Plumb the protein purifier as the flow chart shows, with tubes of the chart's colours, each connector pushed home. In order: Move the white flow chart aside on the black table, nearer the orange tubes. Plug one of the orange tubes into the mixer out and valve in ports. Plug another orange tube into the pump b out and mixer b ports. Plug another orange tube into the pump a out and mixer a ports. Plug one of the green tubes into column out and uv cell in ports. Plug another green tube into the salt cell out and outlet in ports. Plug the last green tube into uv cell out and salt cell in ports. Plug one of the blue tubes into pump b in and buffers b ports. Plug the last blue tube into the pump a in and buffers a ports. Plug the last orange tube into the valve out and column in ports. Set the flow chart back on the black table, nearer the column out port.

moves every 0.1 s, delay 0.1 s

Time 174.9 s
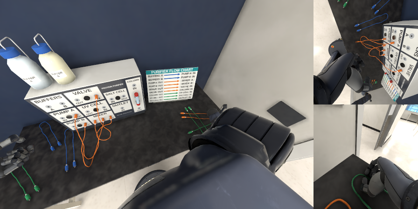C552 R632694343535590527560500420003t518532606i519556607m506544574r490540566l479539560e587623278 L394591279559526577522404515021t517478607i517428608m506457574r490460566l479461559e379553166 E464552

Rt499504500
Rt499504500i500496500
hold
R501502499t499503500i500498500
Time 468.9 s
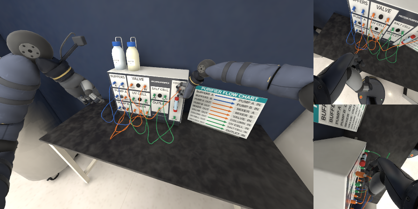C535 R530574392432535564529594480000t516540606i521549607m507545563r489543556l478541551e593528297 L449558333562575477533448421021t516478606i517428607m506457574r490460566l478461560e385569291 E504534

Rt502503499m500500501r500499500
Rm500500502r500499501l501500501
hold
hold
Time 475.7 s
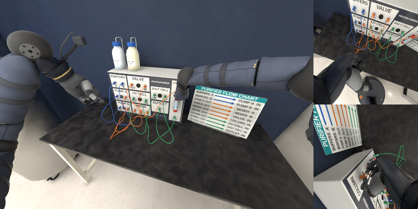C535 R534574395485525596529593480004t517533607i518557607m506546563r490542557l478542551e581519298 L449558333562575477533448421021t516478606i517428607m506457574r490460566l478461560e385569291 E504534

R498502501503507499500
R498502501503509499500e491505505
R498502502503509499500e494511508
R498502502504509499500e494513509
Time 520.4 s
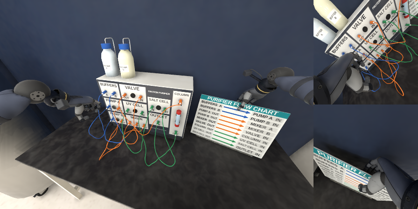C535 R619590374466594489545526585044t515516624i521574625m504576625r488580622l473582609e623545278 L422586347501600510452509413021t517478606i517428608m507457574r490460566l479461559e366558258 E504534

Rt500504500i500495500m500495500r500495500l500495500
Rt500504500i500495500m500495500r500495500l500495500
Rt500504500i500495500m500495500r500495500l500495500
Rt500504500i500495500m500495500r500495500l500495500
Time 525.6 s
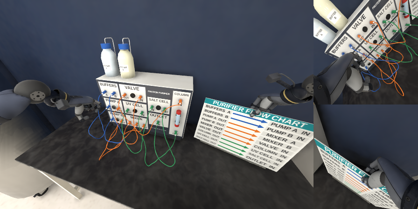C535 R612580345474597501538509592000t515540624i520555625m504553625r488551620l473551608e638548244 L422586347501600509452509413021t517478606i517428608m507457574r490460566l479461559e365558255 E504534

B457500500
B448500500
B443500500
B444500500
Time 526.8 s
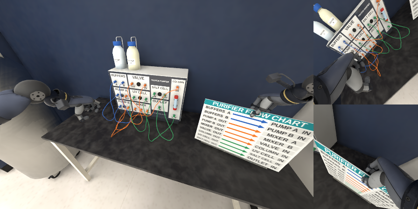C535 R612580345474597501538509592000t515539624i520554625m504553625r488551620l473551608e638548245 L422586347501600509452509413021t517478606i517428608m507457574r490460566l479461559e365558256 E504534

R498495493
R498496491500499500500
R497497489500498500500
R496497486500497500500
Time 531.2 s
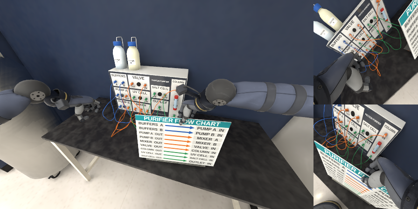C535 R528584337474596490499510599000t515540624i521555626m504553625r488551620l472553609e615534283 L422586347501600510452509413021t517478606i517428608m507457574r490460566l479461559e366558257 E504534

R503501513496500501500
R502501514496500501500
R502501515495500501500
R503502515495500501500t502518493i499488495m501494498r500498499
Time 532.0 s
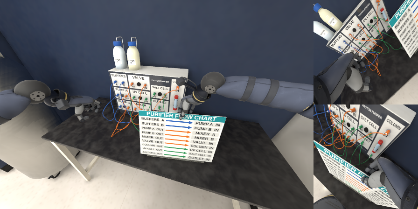C535 R530587349472593477498523597000t515540624i521554625m504553626r488551620l472553609e611537289 L422586347502600510452509413021t517478606i517428608m507457574r490460566l479461559e366558257 E504534

R502502505498501500500
R501501502
hold
hold
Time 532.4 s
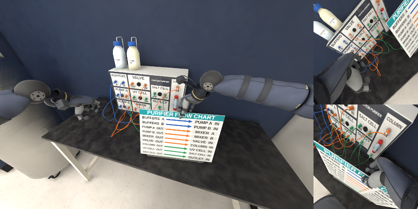C535 R530588351471593475498525597000t515540624i521554625m504553626r488551620l472553609e610537290 L422586347502600510452509413021t517478606i517428608m507457574r490460566l479461559e366558257 E504534

R500502498t501514495i499491496m500496498r500499500
R500502499t500505499i500497499m500499500
Rt500499500i500501500m500501500r500501500l500501500
Rt500498500i500502500m500502500r500502500l500502500
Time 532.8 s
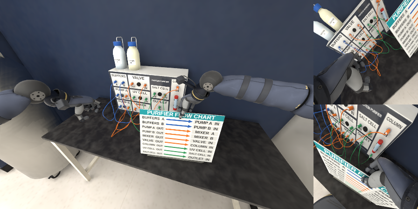C535 R530588351471593475498525597001t515539624i521555626m504553626r488551621l472553609e610537290 L422586347502600510452509413021t517478606i517428608m507457574r490460566l479461559e366558258 E504534

Rt500497500i500503500m500503500r500504500l500504500
Rt500496500i500504500m500504500r500505500l500505500
Rt500488500i500512499m500515499r500513501l498513501
Rt500483500i500520499m501523499r500519501l500518501
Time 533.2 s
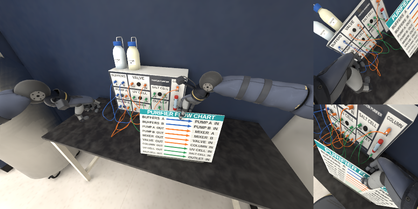C535 R530588351471593475498525597013t515533624i521562626m504561626r488558621l472560609e610538290 L422586347501600510452509413021t517478606i517428608m507457574r490460566l479461559e366558257 E504534

Ri500518499m501520498
Ri500507500m500507499r500509500l501509500
Ri500499500m499498500
Ri500496501
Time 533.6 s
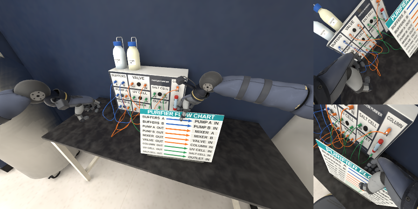C535 R530588351471593475498525597042t515519624i521577625m504577625r488574622l472576610e610538290 L422586347502600510452509413021t517478606i517428608m507457574r490460566l479461559e366558258 E504534

Rr500501500
Ri500499500
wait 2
R500499500
R500496501
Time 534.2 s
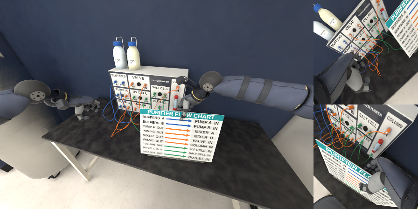C535 R530588351471593475498525597041t515519624i521574625m504575625r488575622l472576610e610538290 L422586347502600510452509413021t517478606i517428608m507457574r490460566l479461559e366558258 E504534

R501491502
R501484504e497491499
R501477505
R501471506
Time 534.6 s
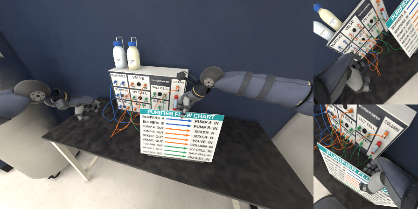C535 R531582353471593475498525597041t515519624i521574625m504575625r488575622l472576610e608534290 L422586347501600510452509413021t517478606i517428608m507457574r490460566l479461559e366558258 E504534

R502468506
R505465503
R508464497
R515468484
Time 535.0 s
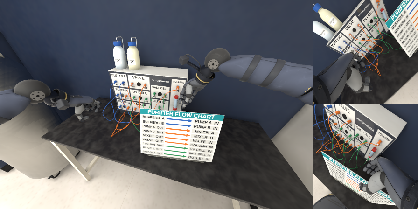C535 R533567354471593475498525597041t515519624i521574625m504575625r488575622l472576610e607530288 L422586347502600510452509413021t517478606i517428608m507457574r490460566l479461559e366558257 E504534

R521476472
R525483464e526495471
R527489461
R528492460
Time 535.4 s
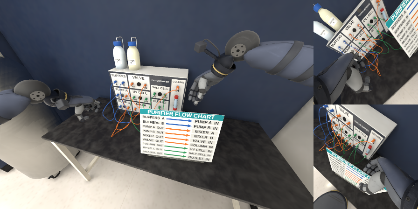C535 R543559340471593476499525597041t515519624i521574625m504575625r488575622l472576610e618528277 L422586347502600510452509413021t517478606i517428608m507457574r490460566l479461559e366558258 E504534

R527495460
R524496465
R520497470
R515498477 L500500500
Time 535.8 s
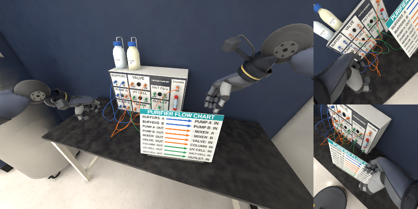C535 R553557325471593476499525597041t515519624i521574625m504575625r488575622l472576610e628532264 L422586347502600510452509413021t517478606i517428608m507457574r490460566l479461559e366558258 E504534

R511498484
R505499492
R501500498
hold
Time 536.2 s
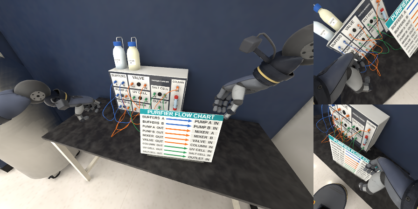C535 R556557320471593475498525597041t515519624i521574625m504575625r488575622l472576610e630534261 L422586347502600510452509413021t517478606i517428608m507457574r490460566l479461559e366558258 E504534

hold
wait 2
R501500501
hold
hold
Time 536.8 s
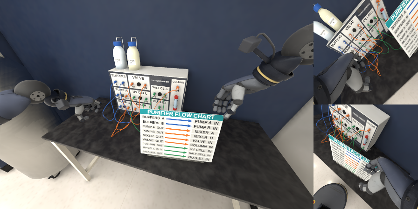C535 R556557321471593475498525597041t515519624i521574625m504575625r488575622l472576610e630534261 L422586347502600510452509413021t517478606i517428608m507457574r490460566l479461559e366558258 E504534

hold
hold
hold
hold
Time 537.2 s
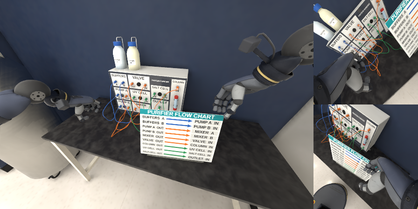C535 R556557321471593475498525597041t515519624i521574625m504575625r488575622l472576610e630534261 L422586347502600510452509413021t517478606i517428608m507457574r490460566l479461559e366558258 E504534

hold
hold
hold
hold
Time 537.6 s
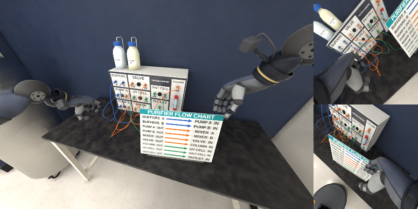C535 R556557321471593475498525597041t515519624i521574625m504575625r488575622l472576610e630534261 L422586347502600510452509413021t517478606i517428608m507457574r490460566l479461559e366558258 E504534

done
